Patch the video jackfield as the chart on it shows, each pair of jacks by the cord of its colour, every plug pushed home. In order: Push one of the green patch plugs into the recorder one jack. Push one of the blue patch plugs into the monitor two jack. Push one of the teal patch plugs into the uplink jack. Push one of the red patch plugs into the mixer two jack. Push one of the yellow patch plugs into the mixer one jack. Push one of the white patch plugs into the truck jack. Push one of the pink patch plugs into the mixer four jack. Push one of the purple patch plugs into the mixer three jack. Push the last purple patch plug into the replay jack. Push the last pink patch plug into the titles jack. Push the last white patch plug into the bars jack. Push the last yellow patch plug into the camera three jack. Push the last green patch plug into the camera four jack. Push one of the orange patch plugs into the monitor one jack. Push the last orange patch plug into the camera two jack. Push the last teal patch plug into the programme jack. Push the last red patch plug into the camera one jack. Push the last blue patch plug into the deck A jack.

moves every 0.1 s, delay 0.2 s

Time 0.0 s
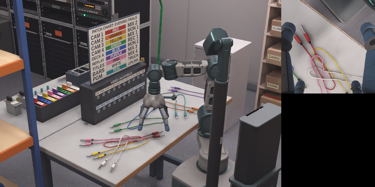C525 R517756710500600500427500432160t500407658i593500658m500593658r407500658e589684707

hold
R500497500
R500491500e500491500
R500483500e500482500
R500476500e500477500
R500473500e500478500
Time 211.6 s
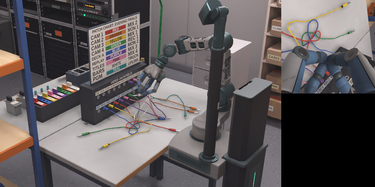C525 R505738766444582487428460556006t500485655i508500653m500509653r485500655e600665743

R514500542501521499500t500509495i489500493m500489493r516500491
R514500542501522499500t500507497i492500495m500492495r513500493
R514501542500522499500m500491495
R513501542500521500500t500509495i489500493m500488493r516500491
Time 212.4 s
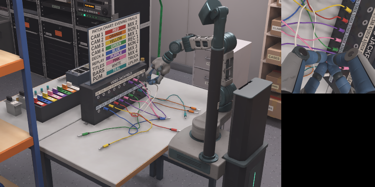C525 R516739800448583520471461587006t500485655i509500653m500510653r485500655e601665742

R507507541500519499500t500516491i480500486m500479486r525500484
R499509539500516500500t500518489i477500483m500476483r528500481
R490513532501510500500
R486514523501505500500m500477483
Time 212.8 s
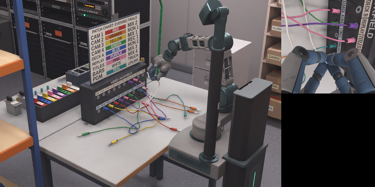C525 R518742820456584533497462593005t500485655i508500653m500509653r485500655e596667749

R485512514
R488509508
R494504503t500516491i481500487m500480486r525500484
Rt500510495i488500493m500487492r517500490
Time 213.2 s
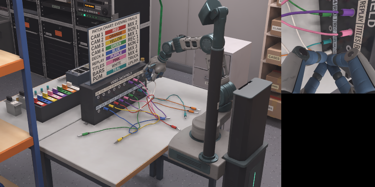C525 R513747826458584534500462592005t500485655i508500653m500509653r485500655e589669755

Rt500506497i495500497m500494496r511500494
hold
hold
Ri493500496
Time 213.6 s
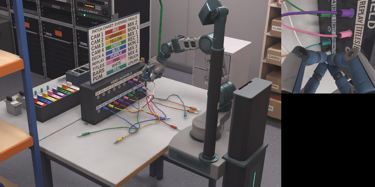C525 R512747826457584535500462592007t500485655i509500653m500511653r485500655e589669755

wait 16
R499500501
R496499503500500499500
R492499505500499498500
R491499505
R492500505
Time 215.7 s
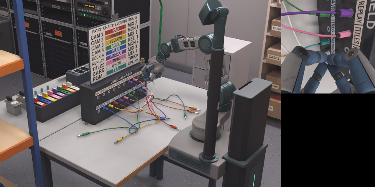C525 R511746827458584534499462592007t500485655i509500653m500511653r485500655e587669757

R495500505
R495500504
R495500503
R496500503
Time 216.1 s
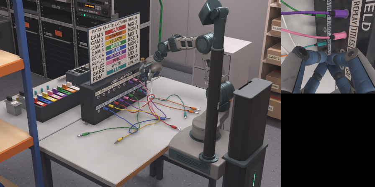C525 R508746829458584534498462592007t500485655i509500653m500511653r485500655e584670759

R497500503
R498500502
R499499501
hold
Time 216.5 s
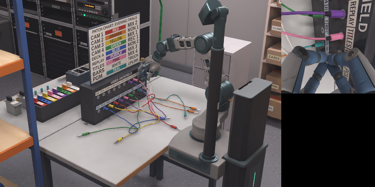C525 R506747830458584534498462592007t500484655i509500653m500511653r485500655e583670760

hold
hold
hold
hold
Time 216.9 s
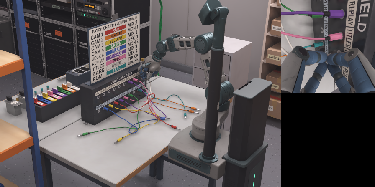C525 R506746830458584534498462592007t500484655i509500653m500511653r485500655e583670760

R499500501
R497500502
R496500503500500501500
R496500503502500503500
